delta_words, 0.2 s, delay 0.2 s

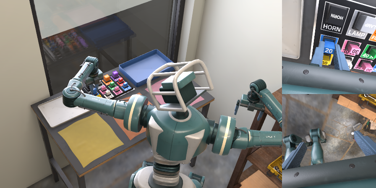R 606 1340 1222, 0 100 0, 95 0 -31, 110. L -235 1431 1487, 0 100 1, 81 -1 59, 22. Base. Camera 1493, 2 70 71, 100 -3 0

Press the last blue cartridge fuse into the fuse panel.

L left 1 down 4 away 1 tipaway 0 close 22 B500500500
